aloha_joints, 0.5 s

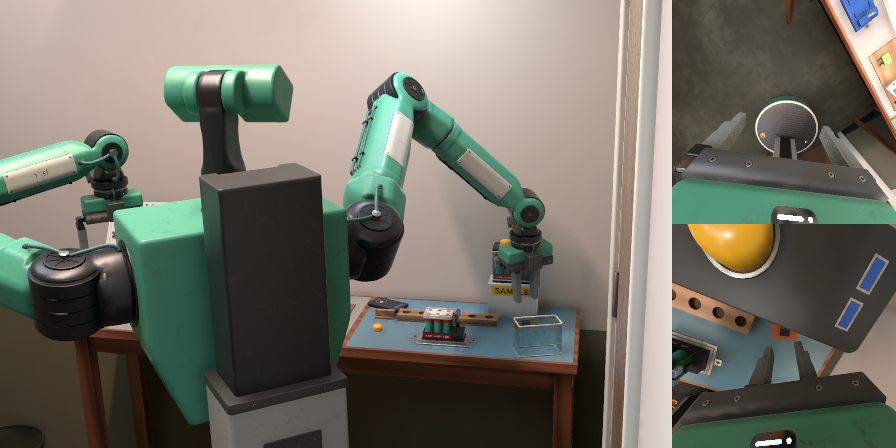R joints 124 30 117 98 64 44 74, 305 -749 77, 7 -7 -100, -12 -99 6, 30. L joints 103 36 -82 117 -74 99 -97, 463 107 280, 0 0 -100, 0 -100 0, 110. Torso joints 529. Camera -1248 378 806, 88 -38 -28, -41 -91 -5
[1.791, 0.625, -1.428, 2.043, -1.286, 1.727, -1.688, 1.00, 2.168, 0.522, 2.038, 1.714, 1.124, 0.774, 1.299, 0.28, 0.529]

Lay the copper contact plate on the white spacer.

[1.791, 0.626, -1.428, 2.043, -1.286, 1.727, -1.689, 1.00, 2.105, 0.603, 2.113, 1.686, 1.258, 0.740, 1.486, 0.28, 0.529]
